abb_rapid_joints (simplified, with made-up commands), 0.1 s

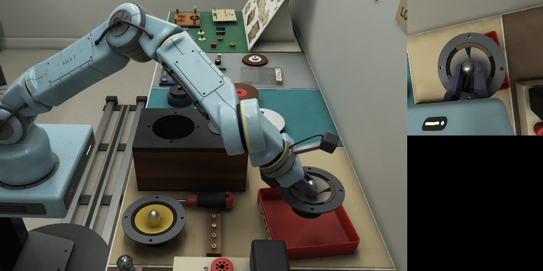R joints -1 54 -56 73 69 66 86, 742 -262 118, 68 3 -73, 5 -100 0, 21. Torso joints 381. Base. Camera 570 -805 641, -3 80 -60, 100 4 -1
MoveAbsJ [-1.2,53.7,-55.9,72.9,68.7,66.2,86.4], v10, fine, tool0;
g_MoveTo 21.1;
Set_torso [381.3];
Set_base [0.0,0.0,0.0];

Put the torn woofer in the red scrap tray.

MoveAbsJ [-1.3,54.0,-55.3,74.4,70.2,65.1,85.0], v80, fine, tool0;
g_MoveTo 0.0;
Set_base [0.0,0.2,0.0];
